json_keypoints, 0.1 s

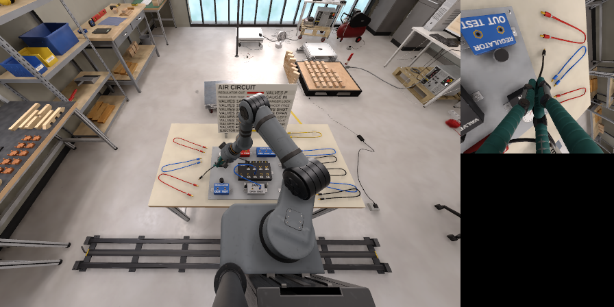R 481 255 108, 1 53 -85, -42 77 48, 7. Base. Head 0 57. Camera 10 169 971, 54 0 -84, 0 -100 0
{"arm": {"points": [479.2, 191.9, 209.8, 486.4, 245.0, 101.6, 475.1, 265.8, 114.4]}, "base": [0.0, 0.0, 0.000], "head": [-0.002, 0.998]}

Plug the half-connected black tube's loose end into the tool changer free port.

{"arm": {"points": [479.2, 192.0, 210.0, 485.0, 247.9, 103.5, 476.6, 263.3, 113.1]}, "base": [0.0, 0.2, 0.000]}
